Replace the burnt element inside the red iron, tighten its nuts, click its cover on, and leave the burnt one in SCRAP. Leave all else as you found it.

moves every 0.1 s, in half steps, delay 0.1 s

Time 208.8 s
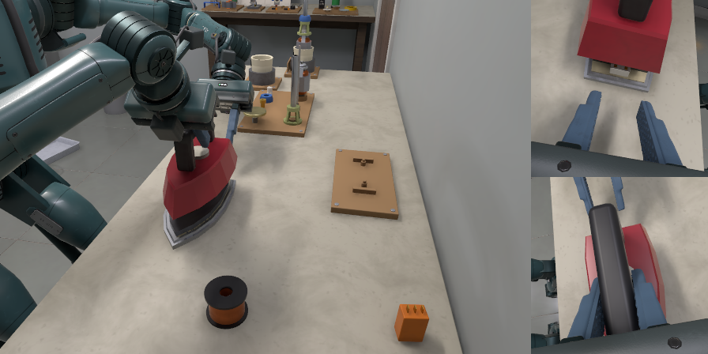C531 R472569392510579560599500483026e417547307 L478587424487567427401500517037e446545528

hold
hold
R494514501500502500500
R492530501497504500500
R493536500
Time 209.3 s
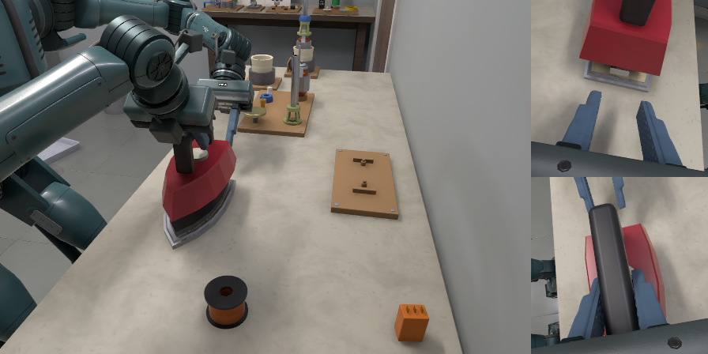C531 R472571393511580559598500482026e416548307 L478587424487567427401500517037e446545528

R498534499
R500534500
R500530500
R500524500
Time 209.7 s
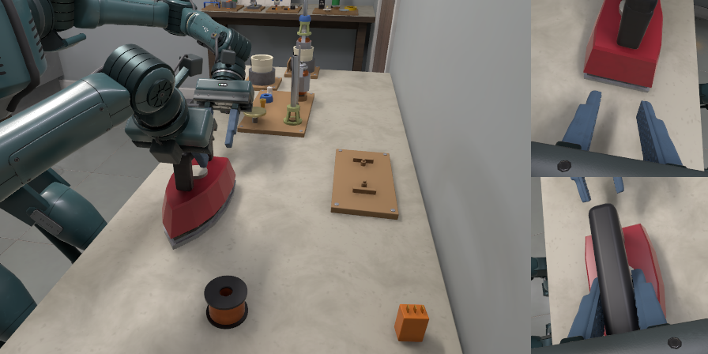C531 R471579393511580559598500481026e415551307 L478587424487567427401500517037e446545528

R500520497
R498516499
R500524500
R498530499
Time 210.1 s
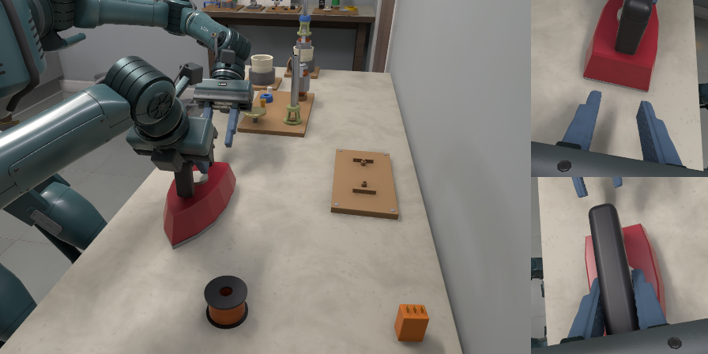C531 R471581393511580560598500481026e414552307 L478587424487567427401500517037e446545528

R498536499
R500538500
hold
hold
R498526499
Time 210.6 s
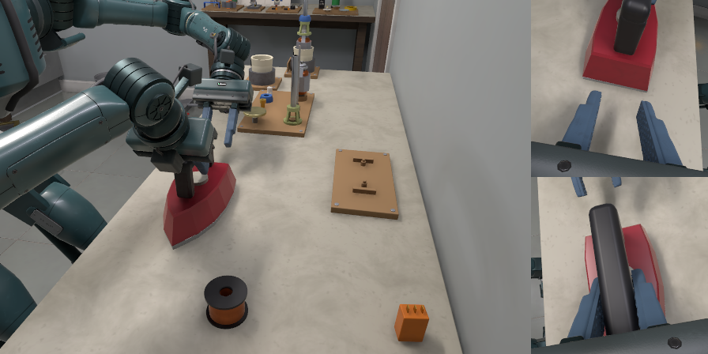C531 R471581393512579560598499482026e414553307 L478587424487567427401500517037e446545528

R498516499
R500504500
R499496502
R499494502
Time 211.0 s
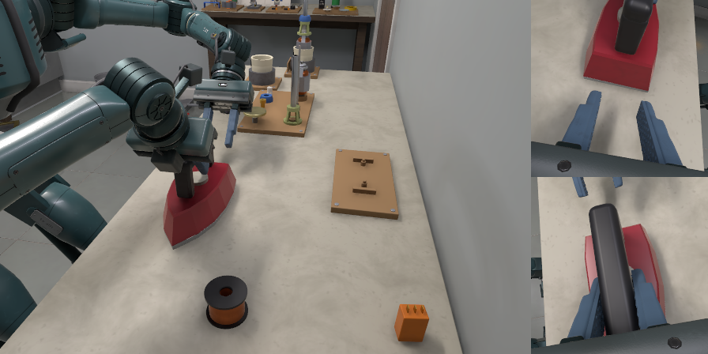C531 R471581393511579560598500482026e414553306 L478588424487567427401500517037e446545528

hold
hold
R500496500 L500482513508500499540
R500500500 L502462527517500498540e501458508
L505442539524498495537e501446508
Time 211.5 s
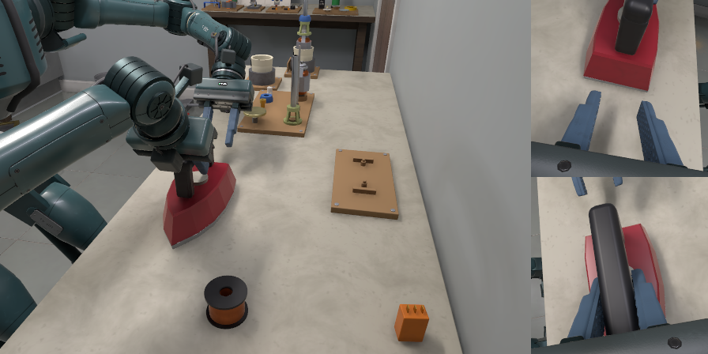C531 R471581393511580559598500481026e414553307 L478586425487568428401500517043e446544528

R500502500499500502519 L506432548529498495500e502450504
L506438545528500493500e503462500
L504454534521500496500e503468500
L502476517511500499500
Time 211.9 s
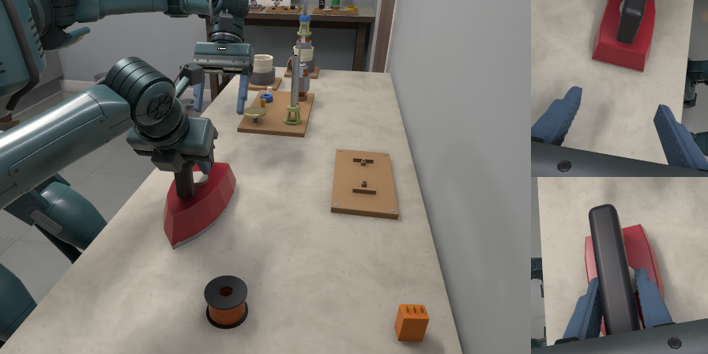C531 R471581393511580559598500481036e414552307 L479572434490581442401500517079e446534529

L501492506
hold
R498498499
R498484493
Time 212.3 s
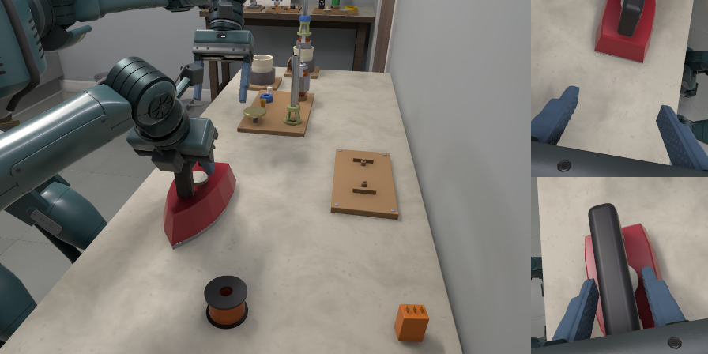C531 R471581393511580559598500481045e414552307 L480569436491584446401500517080e446531529

R499468489
R498460486
R497456488
R497454485
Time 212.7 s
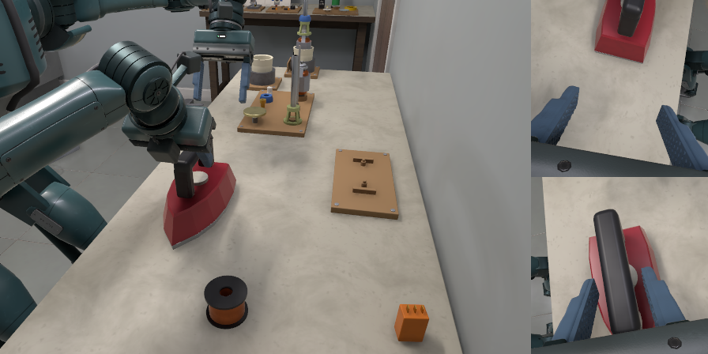C531 R471576391511580559598500481045e414550306 L480569436491584446401500517080e446531529

R497450478500500500535
R493444457
R487440437
R486442423
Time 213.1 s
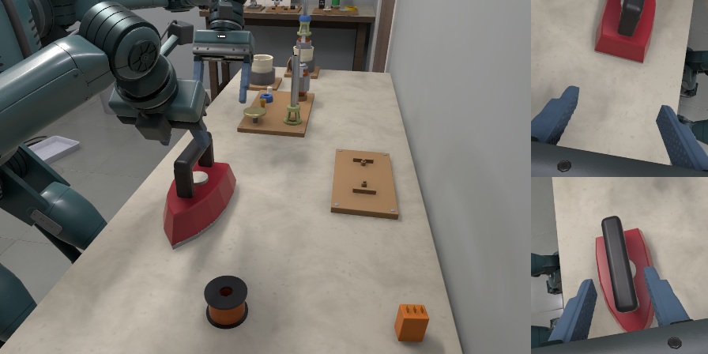C531 R470565385511580559598500481053e412545303 L480569436491584446401500517080e446531529

R485448421
R487458432
R489468451
R494484475
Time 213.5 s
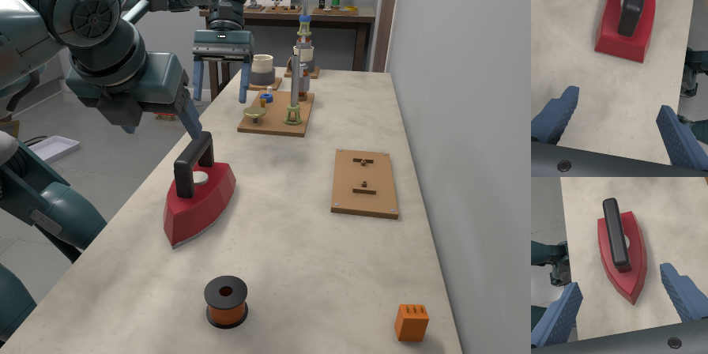C531 R467554369511580559598500481080e404540297 L480569436491584446401500517080e446531529

R499494492
hold
hold
hold
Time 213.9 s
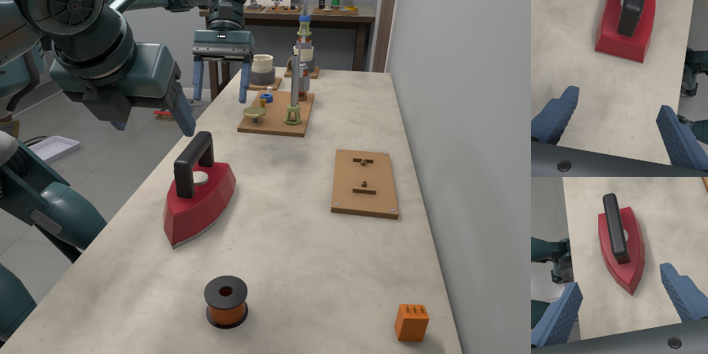C531 R466551366511580559598500481080e403539296 L480569436491584446401500517080e446531529

R500502500
hold
R500502500
hold
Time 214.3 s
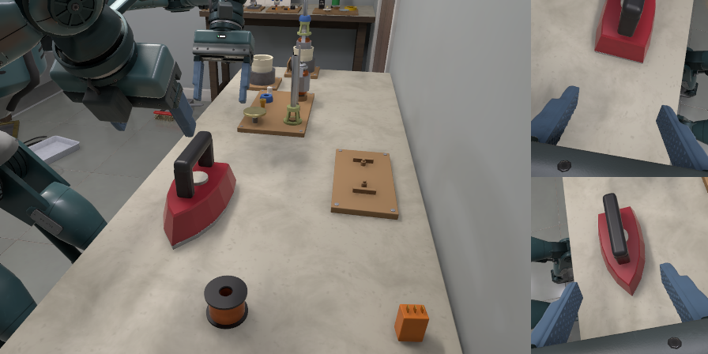C531 R466552366511580559598500481080e403539296 L480569436491584446401500517080e446531529

hold
hold
hold
hold
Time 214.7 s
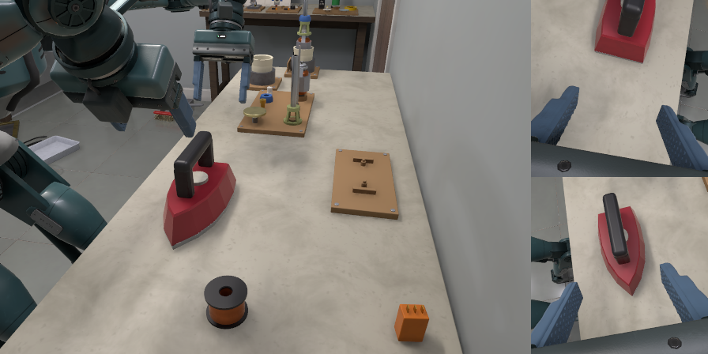C531 R466552366511580559598500481080e403539296 L480569436491584446401500517080e446531529

done
